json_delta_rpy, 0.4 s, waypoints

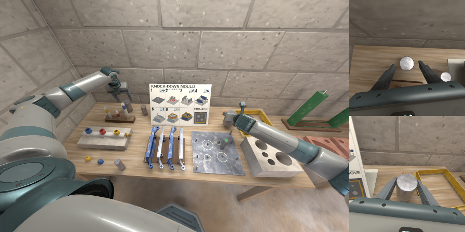R 788 -129 917, 81 8 -58, 10 -99 0, 70. L 654 644 927, 30 17 -94, 49 -87 -1, 83. Base. Head 21 46. Camera 133 31 1481, 64 25 -72, 36 -93 0

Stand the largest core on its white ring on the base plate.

{"right": {"position": {"x": -147.4, "y": 70.0, "z": 25.1}, "rotation": {"roll": 0.5, "pitch": -0.5, "yaw": 16.8}, "grip": 0.46}, "left": {"position": {"x": -0.4, "y": 0.0, "z": 0.1}}, "base": {"forward": 0.0, "left": -0.1, "turn_left": 0.0}}
